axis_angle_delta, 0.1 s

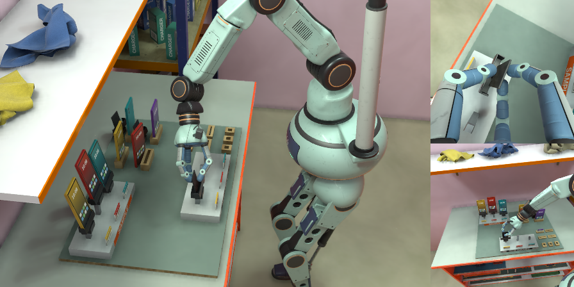R 444 290 136, 1 70 -72, 96 -21 -19, 17, tips 0 -18 146, 13 8 146, -14 9 146. Base. Camera 514 1472 1231, -9 -77 -63, -99 11 0

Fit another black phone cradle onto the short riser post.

position: 0.2 0.0 0.6; gripper: 1.9; thumb: 0.0 0.1 0.0; index: 0.1 0.0 0.0; middle: 0.0 0.0 0.0
base: 0.0 0.0 0.0
